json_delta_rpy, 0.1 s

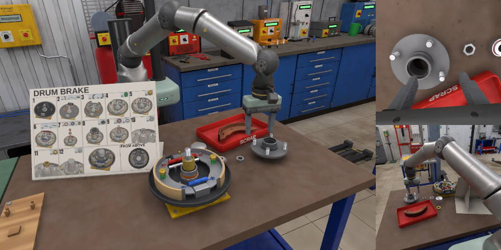R 644 302 98, 0 0 -100, -25 -97 0, 66. Camera 1232 -169 487, -84 31 -44, 37 93 -6

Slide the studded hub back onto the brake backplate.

{"arm": {"position": {"x": 5.0, "y": 8.7, "z": -4.2}, "rotation": {"roll": -0.5, "pitch": 0.3, "yaw": 3.9}}}
